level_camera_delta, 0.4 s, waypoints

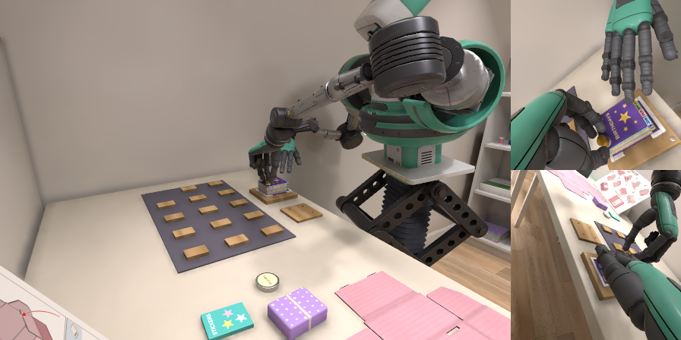R 112 336 994, -4 97 -24, -19 -24 -95, 28, tips 55 104 74, 27 140 101, 5 153 102, -18 145 97, -40 124 84. L 37 294 844, -1 100 3, 48 3 -88, 17, tips 15 -31 124, 24 -63 125, 6 -63 125, -10 -41 63, -21 -39 57. Base. Camera 362, 0 31 95, 100 1 0

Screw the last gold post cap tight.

R501494500500500500501t500500500i500503496m500500500r500500500l500500500 L521440475500500500501t500500500i500500500m500500500r500500502l500500502 B500500500
